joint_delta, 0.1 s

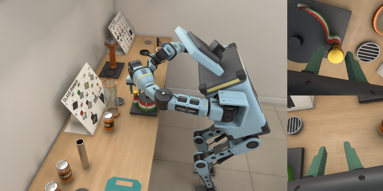R joints 110 58 -74 119 -126 73 56, 589 -251 137, 65 9 -76, 13 -99 -1, 36. L joints 121 -2 -76 54 81 -101 -34, 605 -24 134, 0 -1 -100, 100 1 0, 43. Torso joints 335. Base. Camera 373 1235 1146, 11 -77 -63, -99 -14 0

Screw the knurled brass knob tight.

L491498519502478490768500 B500500500
